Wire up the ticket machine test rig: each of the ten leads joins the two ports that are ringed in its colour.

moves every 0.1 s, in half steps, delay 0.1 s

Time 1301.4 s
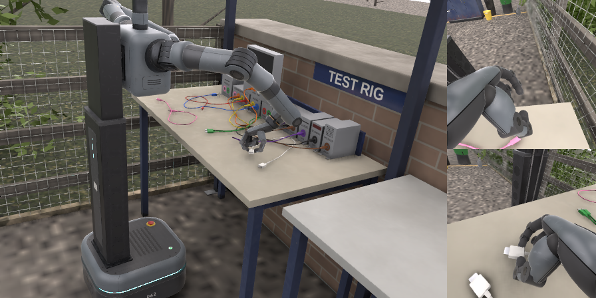C525 R543678628488588454407507537008t517528608i525560609m506545564r487542557e524582600 L410647799478588541571485569018t517478608i526430609m506456575r487460567e365566787

R500492502
R500476502
R501460510500490500500
R503452525500472502500
R505454543500460502500t501510496i499489494r500501499
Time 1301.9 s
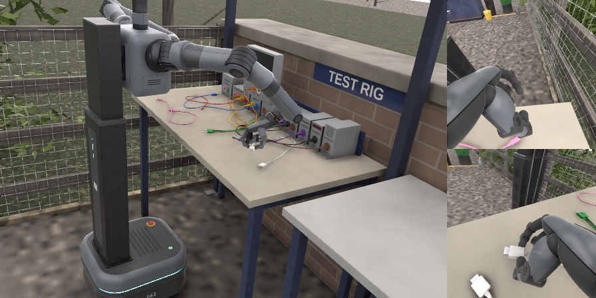C525 R543673629489588454406507535008t517528608i525560609m506545563r487542557e523580599 L410647799478588542571485569018t517478608i526430609m506456575r487460567e365566787

R508462557500454502500t501509496i499490494
R509470565498450500500t501508497i499491495
R509478567498448500500
R510484570498450502500e525496567
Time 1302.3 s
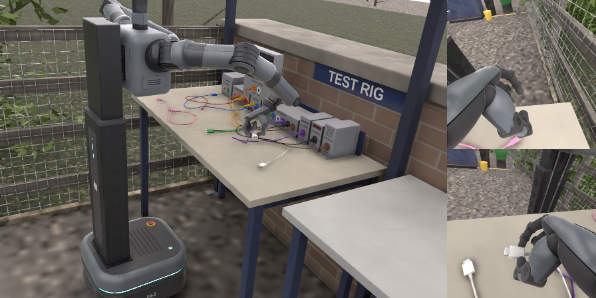C525 R546664642507588453400506496008t516529608i525560609m506545563r486543556e529578610 L410647799478588541571485569018t517478608i526430609m506456575r487460567e365566787

R512486572498452502500e522498571
R514490572500452500500e518496572
R514492574500452500500e514498572
R514494574498452500500t502509496i499490494
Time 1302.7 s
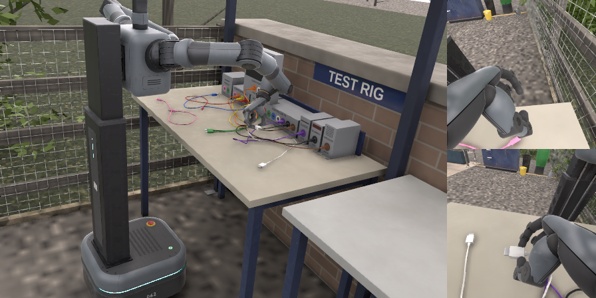C525 R549661658523588458409505459008t516529608i525560609m506545563r486543556e533577626 L410647799478588542571485569018t517478608i526430609m506456575r487460567e365566787

R514496574498452500500t502508497i499491495
R514498574500452500500
R514500574500452500500
R516502572500452500500
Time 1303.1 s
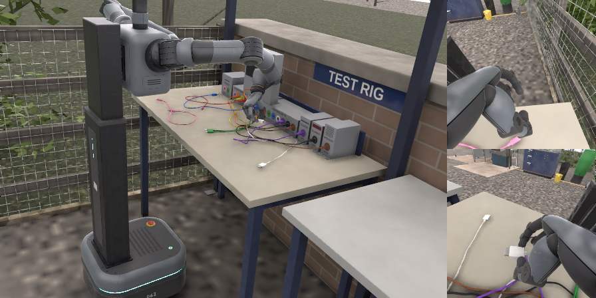C525 R553660675536588468430504429008t516529608i525560609m506545563r486543556e533577641 L410647799478588542571485569018t517478608i526430609m506456575r487460567e365566787

R518506572500452500500
R518508572500452498500
R518510570500452498500t502510496i499489494
R521512569500452498500t502512495i499487493
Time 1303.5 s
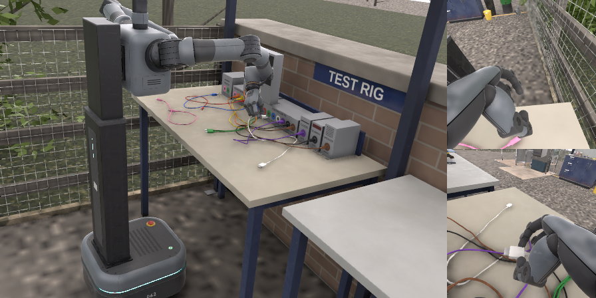C525 R557662692546587483460503408008t516528608i525560609m506545563r486543556e531578654 L410647799478588542571485569018t517478608i526430609m506456575r487460567e365566787

R521514567500450498500t503514494i499486492
R521520565500450500500t503516493i499484490
R524526561498452500500t504517492i499483489
R527532551500456498500t504518491i499482488
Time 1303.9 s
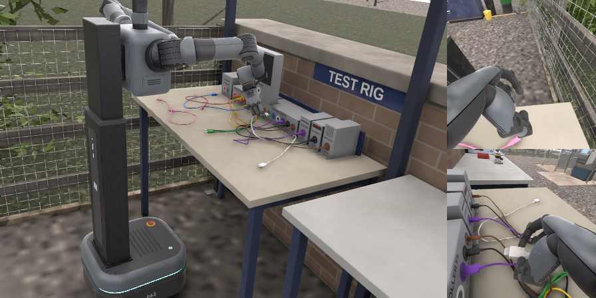C525 R562666708549587500496502400007t515529608i525560610m506545563r486543556e528579663 L410647799478588542571485569018t517478608i526430609m506456575r487460567e365566787

R526540539502466498500
R521540524500478500500
R517532512
R510520505
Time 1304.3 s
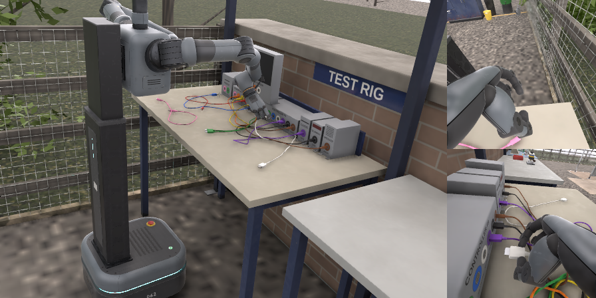C525 R567674716548587510519501402007t515529608i525560610m506545563r486543556e527584667 L410647799478588541571485569018t517478608i526430609m506456575r487460567e365566787

Rt504515493i499485491
Rt503510496i499489494m500500499
R500500498502500500500t503509497i499490495
hold
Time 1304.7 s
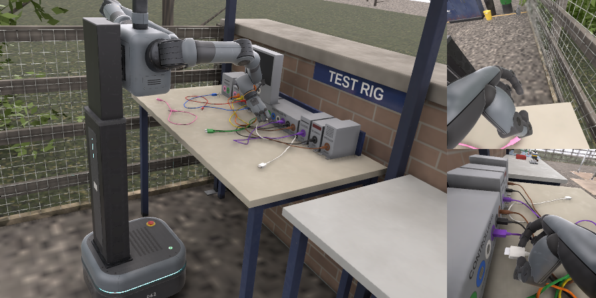C525 R568675716548587511519502402007t516529608i525560610m506545563r486543556e527585667 L410647799478588541571485569018t517478608i526430609m506456575r487460567e365566787

hold
hold
hold
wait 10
R508498503500500498500
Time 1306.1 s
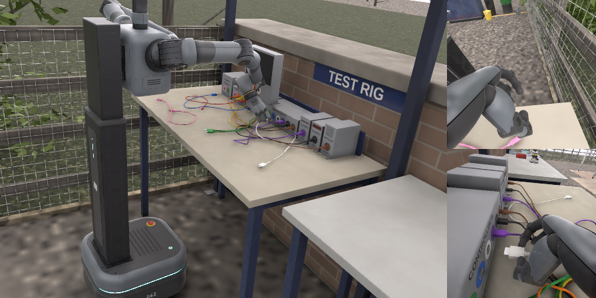C525 R568676716548587511519502402008t516529608i525560610m506545562r486543556e527585667 L410647799478588541571485569018t517478608i526430609m506456575r487460567e365566787

R515498508
R519500508502500498500
R517502508
R515500506
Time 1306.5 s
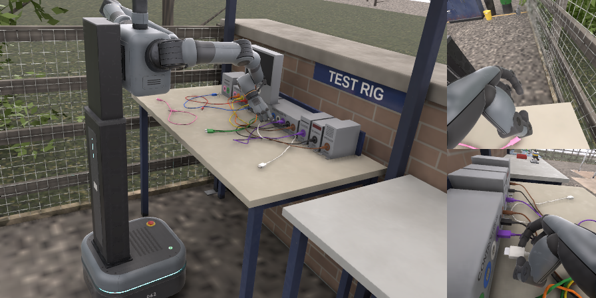C525 R572675718549586512519503402008t516529608i525560610m506545562r486543556e526586668 L410647799478588541571485569018t517478608i526430609m506456575r487460567e365566787

R511500505
R510502505
R510504503
R508506501
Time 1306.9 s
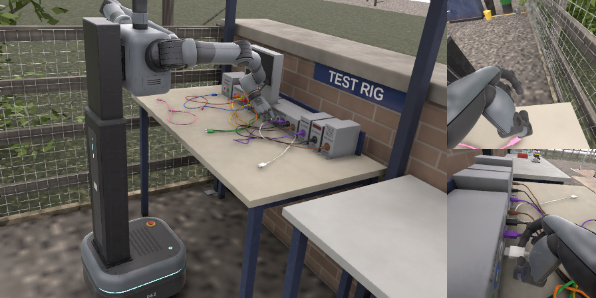C525 R574676719549586512519503402008t516529608i525560610m506545562r486543556e526587669 L410647799478588541571485569018t517478608i526430609m506456575r487460567e365566787

R506504499
R504502500
R504498500
R502496502t502511495i499488493m500500501
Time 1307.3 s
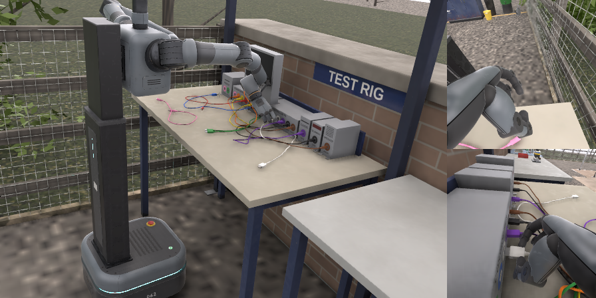C525 R575677719549586512519503402008t516529608i525560610m506545562r486543556e526588670 L410647799478588541571485569018t517478608i526430609m506456575r487460567e365566787

R502494504t503513494i499486492
R499492506t503515493i499485491
R499490506t504517493i499483490
R502494502504502500500t504518492i498482489
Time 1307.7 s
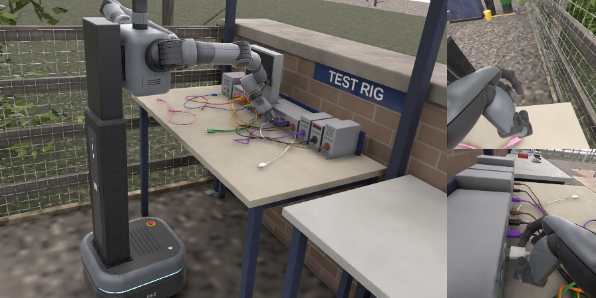C525 R575675720549586512519503402007t515529608i525560610m506545563r486543556e526587670 L410647799478588541571485569018t517478608i526430609m506456575r487460567e365566787

R504498500508500503500t504519491i498481488
R504502498508500505500
R504506500508500505500
R504508500498500500500
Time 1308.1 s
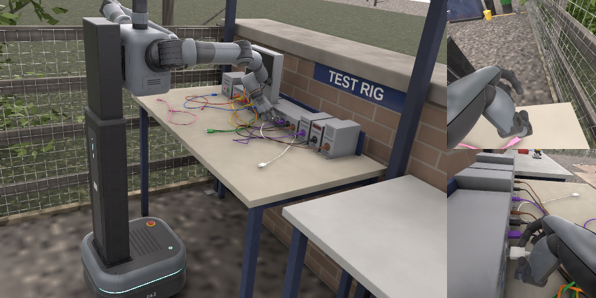C525 R575675720547587516518508402007t515529608i525560610m506545563r486543556e527587667 L410647799478588542571485569018t517478608i526430609m506456575r487460567e365566787

R506508503489500495500
R506506505485500492500
R506502505489500493500
R506500503498500498500
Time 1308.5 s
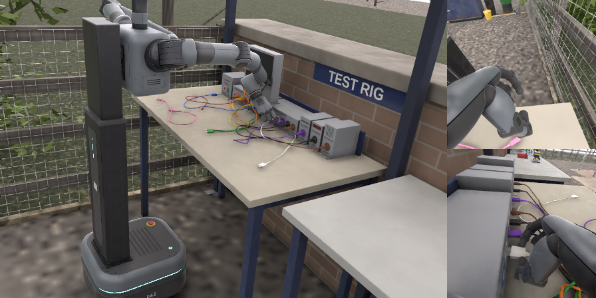C525 R576676720550586510518501402007t514529608i525560610m506545563r486543556e525589671 L410647799478588542571485569018t517478608i526430609m506456575r487460567e365566787

R506498503508498503500
R506498503508498505500
hold
R506500503500500500500
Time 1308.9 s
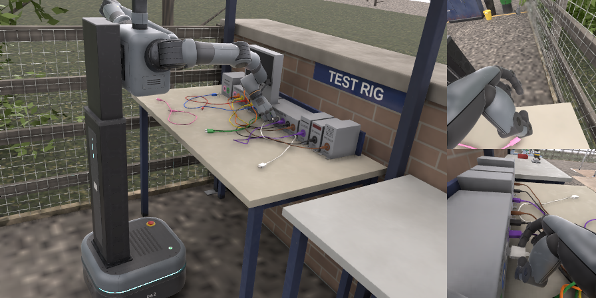C525 R576675720550586512518503402007t514529607i525560610m506545563r486543556e525588670 L410647799478588542571485569018t517478608i526430609m506456575r487460567e365566787

hold
hold
hold
hold
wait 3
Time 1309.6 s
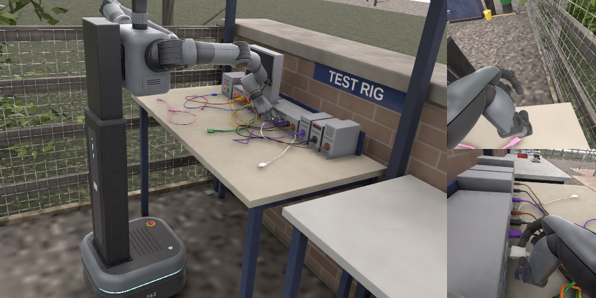C525 R576675720550586512518503402007t514530607i525560610m506545563r486543556e525588670 L410647799478588542571485569018t517478608i526430609m506456575r487460567e365566787

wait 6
R506498501508500501500
R508496499514500502500t507524487i498476483
R508494499512498499500t507526486i498475481
R510494499508498497500
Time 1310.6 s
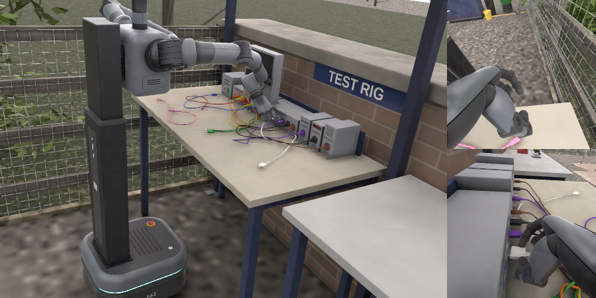C525 R576675720549585517518509402007t514530608i525560610m506545563r486543556e527586667 L410647799478588541571485569018t517478608i526430609m506456575r487460567e365566787

R510496501499500492500i498474480
R510498505489500487500
R511500505485498486500
R512498503487498489500
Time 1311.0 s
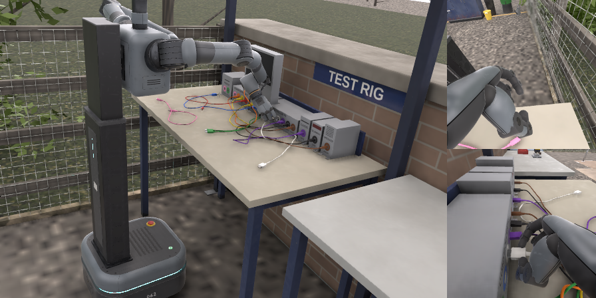C525 R576674720554583516518507402006t513530608i525560610m506545563r486543556e526587669 L410647799478588542571485569018t517478608i526430609m506456575r487460567e365566787

R514498502494500495500
R514500502504500502500t509527485
R514504502511500505500
R512504503513500505500
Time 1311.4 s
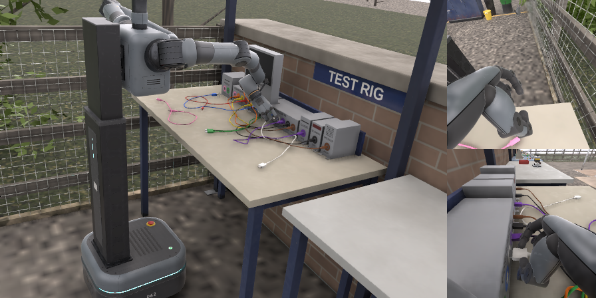C525 R577674720556582514519503402006t510530607i525559610m506545563r486543556e525587670 L410647799478588541571485569018t517478608i526430609m506456575r487460567e365566787

R509502507506500503500
R509502509498500500500
R511502507496500498500
R513502505
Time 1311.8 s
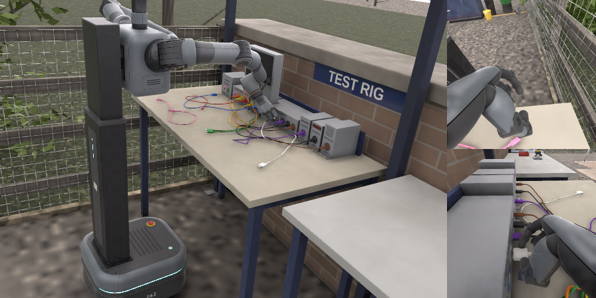C525 R578674721555582516519506402005t510531607i525560610m506545563r486543556e525587670 L410647799478588542571485569018t517478608i526430609m506456575r487460567e365566787

R511502505500500500500
hold
hold
hold
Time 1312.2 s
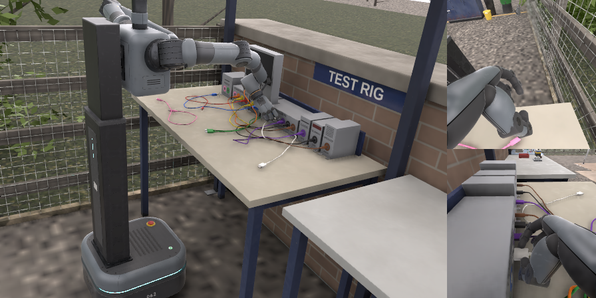C525 R579674721555582516519506402005t509531607i525559610m506545563r486543556e525587670 L410647799478588542571485569018t517478608i526430609m506456575r487460567e365566787

hold
hold
R502502500
R500502500
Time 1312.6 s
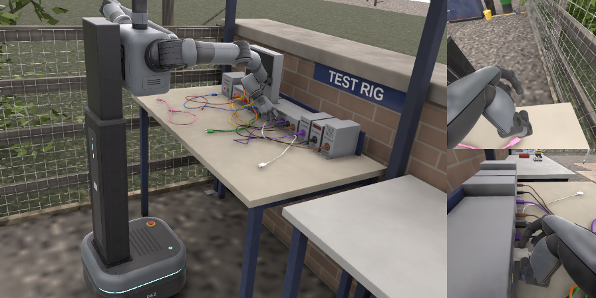C525 R579674721555582516519506402005t509531607i525559610m506545563r486543556e525587670 L410647799478588542571485569018t517478608i526430609m506456575r487460567e365566787

R498502500
R496502500i498474480
Rt510520491i498480486m500499503r500499503
Rt507506498i500495494m500498507r500497506
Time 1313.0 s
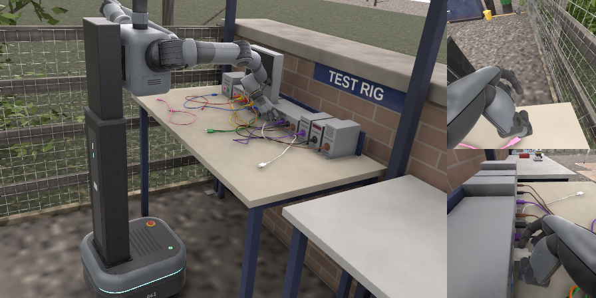C525 R579674721555582516519506402005t509531607i525559611m506545563r486543556e525587670 L410647799478588541571485569018t517478608i526430609m506456575r487460567e365566787

Rt506497500i501506498m500500507r500499506
R498502500t506495500i501508498m500500506r500499506
Rt506494501i501508500m500500506r500500508
Ri501506500m500500504r500500507
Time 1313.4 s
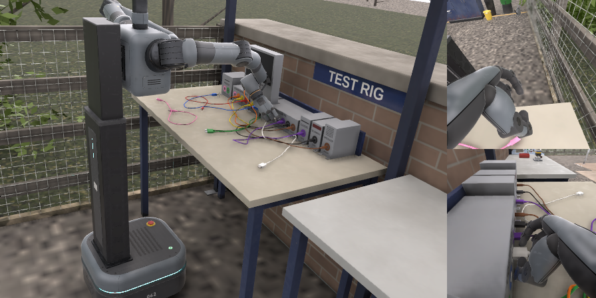C525 R578674721555582516519506402012t516526608i526566608m506544573r487540565e525587670 L410647799478588541571485569018t517478608i526430609m506456575r487460567e365566787

Rt501499500r500500505
Ri500502500
Ri500501501
Ri500500501r500500499
Ri500499501
R498500498r500500498
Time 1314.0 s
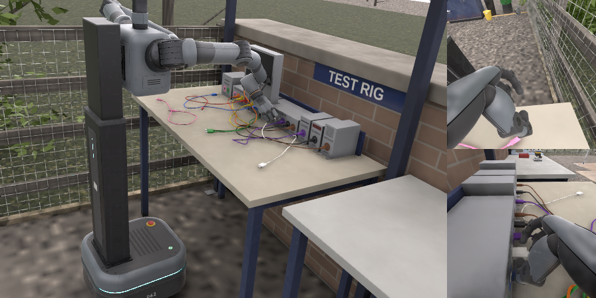C525 R578674721555582515519506402015t518525608i526569609m506544575r487540569e525587670 L410647799478588541571485569018t517478608i526430609m506456575r487460567e365566787

R489494493i500499500
R475486485t500498500i500501500
R458474475r500500499
R441464467500502500500
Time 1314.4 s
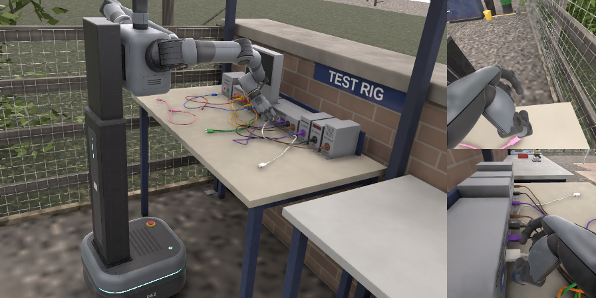C525 R573671718555582516519506402016t518524608i526569609m506544575r487540568e527582666 L410647799478588541571485569018t517478608i526430609m506456575r487460567e365566787

R428458462500506502500
R420456459500510502500e505452472
R418454459500516502500
R422452459500524504500
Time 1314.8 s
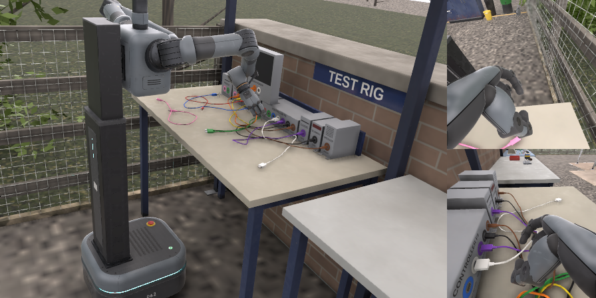C525 R556662709556582512512507401017t518523608i526569609m506544575r487540567e529572660 L410647799478588541571485569018t517478608i526430609m506456575r487460567e365566787

R434454463499532506500
R447460468501538506500
R468474476501538506500
R488486483502534504500
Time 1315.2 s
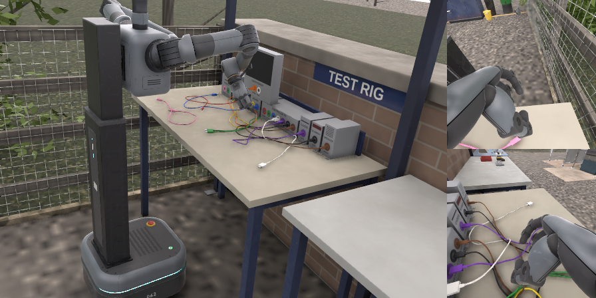C525 R544653701554584499486508401017t518523608i526569609m506544575r487540567e529569655 L410647799478588541571485569018t517478608i526430609m506456575r487460567e365566787

R501494490502524504500
R505498494502516502500
hold
R500500498
